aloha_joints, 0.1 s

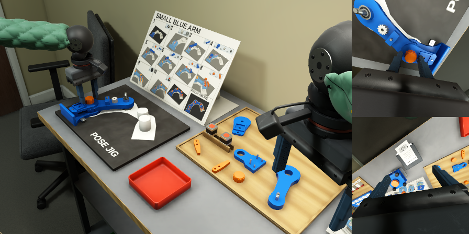R joints 111 71 -87 131 -69 103 -99, 526 -330 299, 0 0 -100, 32 95 0, 110. L joints 105 80 -109 123 89 -84 134, 592 460 70, 0 0 -100, -100 -2 0, 41. Torso joints 610. Base. Camera 160 -435 663, 56 59 -58, 73 -68 1
[1.827, 1.401, -1.910, 2.153, 1.556, -1.473, 2.342, 0.37, 1.941, 1.245, -1.512, 2.292, -1.211, 1.794, -1.730, 1.00, 0.610, 0.000, 0.000, 0.000]

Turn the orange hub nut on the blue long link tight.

[1.822, 1.404, -1.903, 2.156, 1.557, -1.467, 2.420, 0.01, 1.941, 1.245, -1.512, 2.292, -1.211, 1.794, -1.730, 1.00, 0.610, 0.000, 0.000, 0.000]
